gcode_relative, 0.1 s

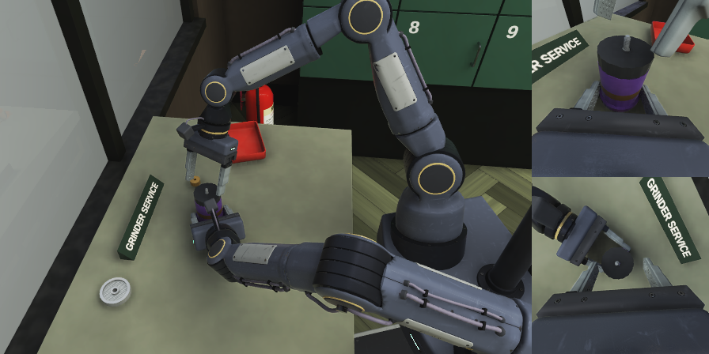R 524 -348 111, 26 25 -93, 70 -71 0, 77. L 523 -333 15, 8 -91 -42, -100 -9 0, 68. Base. Camera 540 377 845, -15 -69 -71, -97 22 -1

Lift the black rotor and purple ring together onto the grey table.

T1 G91 G1 X0.2 Y1.7 Z-7.9 A0.7 B-1.1 C-8.1 S77.0
T2 G91 G1 X0.0 Y0.0 Z0.0 A0.0 B0.0 C0.0 S58.6
